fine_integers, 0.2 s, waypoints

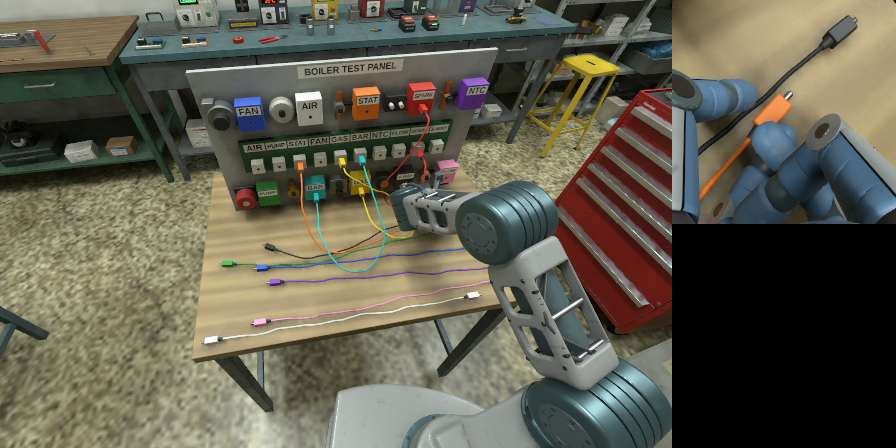R 655 -37 11, 51 -41 -76, -81 -53 -25, 6, tips 0 -39 157, -23 0 98, 0 -14 135, -1 0 151. Base. Head 9 50. Camera 16 175 697, 64 10 -76, 15 -99 0
65493,-3713,1069,24490,-14612,10539,591,0,-3932,15736,-2336,0,9826,0,-1441,13460,-104,0,15073,0,0,0,1550,8642

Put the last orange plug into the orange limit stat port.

65500,-3729,1001,24498,-14611,10518,323,0,-2832,15736,-2342,0,9826,0,-1050,13969,311,0,14783,-6,0,-2,1540,8638
